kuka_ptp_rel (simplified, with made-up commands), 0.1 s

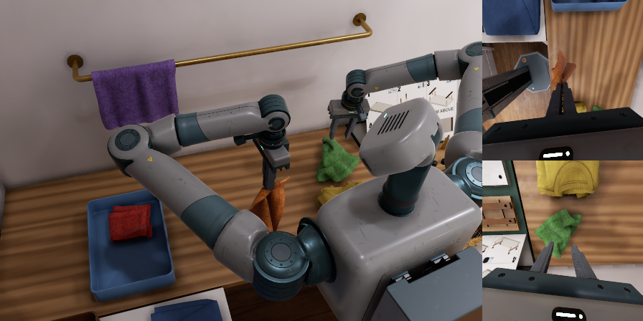R joints 104 49 -124 106 -95 62 -103, 615 -324 983, 14 -2 -99, 34 94 3, 46. L joints 94 28 -78 134 102 -97 15, 400 84 1146, 0 0 -100, 100 -4 0, 3. Torso joints 809. Base. Camera -296 489 2099, 62 -29 -73, -42 -91 0

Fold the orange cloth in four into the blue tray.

L: PTP_REL {A1 -0.08, A2 -0.09, A3 0.02, A4 0.05, A5 -0.04, A6 -0.05, A7 -0.76}
L: GRIP(1.2)
